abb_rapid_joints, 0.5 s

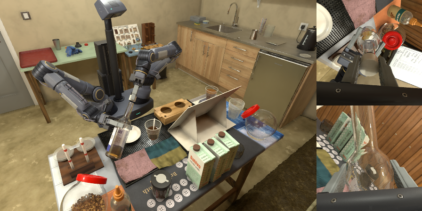R joints 61 25 57 124 -51 -37 132, 541 -189 192, 87 49 0, 35 -62 71, 74. L joints 2 35 66 83 133 -55 123, 477 -109 292, 38 -60 -70, 70 -31 65, 32. Torso joints 387. Base. Camera 1172 -428 782, -68 46 -58, 56 83 0
T_ROB_R: MoveAbsJ [61.3,25.4,56.6,124.2,-51.5,-36.6,132.2], vmax, fine, tool0;
T_ROB_R: g_MoveTo 73.6;
T_ROB_L: MoveAbsJ [2.2,35.4,66.3,83.4,133.2,-54.8,123.1], vmax, fine, tool0;
T_ROB_L: g_MoveTo 31.6;
Set_torso [386.9];
Set_base [0.0,0.0,0.0];

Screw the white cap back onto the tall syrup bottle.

T_ROB_R: MoveAbsJ [61.3,25.3,56.6,124.2,-51.6,-36.7,132.0], vmax, fine, tool0;
T_ROB_R: g_MoveTo 63.6;
T_ROB_L: MoveAbsJ [0.5,37.2,64.3,83.3,131.4,-53.3,124.0], vmax, fine, tool0;
T_ROB_L: g_MoveTo 0.1;
Set_base [0.1,0.1,0.0];
